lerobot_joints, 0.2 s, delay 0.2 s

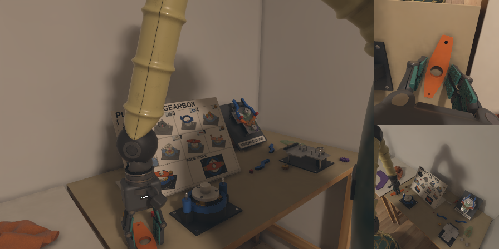R joints 135 -16 18 117 -6 -15 61, 592 14 21, 1 0 -100, 53 85 1, 54. Torso joints 569. Base. Camera 198 386 431, 56 -79 -26, -82 -57 -3
{"j1.pos": 135.3, "j2.pos": -16.5, "j3.pos": 17.8, "j4.pos": 117.2, "j5.pos": -5.7, "j6.pos": -15.3, "j7.pos": 61.4, "grip.pos": 48, "t1.pos": 569.4, "forward.pos": 0.0, "left.pos": 0.0, "turn_left.pos": 0.0}

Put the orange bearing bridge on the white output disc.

{"j1.pos": 135.1, "j2.pos": -16.5, "j3.pos": 17.7, "j4.pos": 117.2, "j5.pos": -5.7, "j6.pos": -15.2, "j7.pos": 61.4, "grip.pos": 12, "t1.pos": 569.3, "forward.pos": 0.0, "left.pos": 0.0, "turn_left.pos": 0.0}
